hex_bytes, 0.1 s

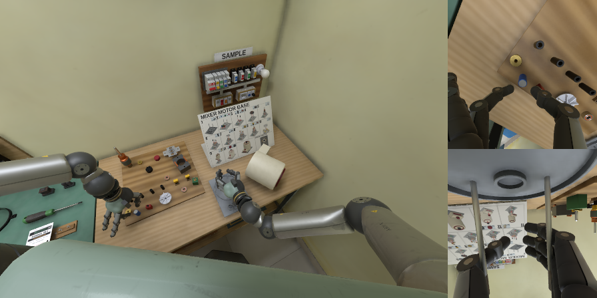R -3 662 381, -44 28 85, -89 0 -46, 20, tips 0 -30 141, 23 13 143, 0 8 142, -23 11 143. L -387 677 218, -1 100 -2, 51 2 86, 28, tips 0 23 145, 23 -103 129, 0 -22 146, -23 -101 131. Base. Head 7 51. Camera 1572, 0 78 63, 100 0 0

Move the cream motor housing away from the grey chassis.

8027FE805800800800F62800800800800800800800800800800800800804806803800800800C7C800800800800800800800800800800800800800800800800800
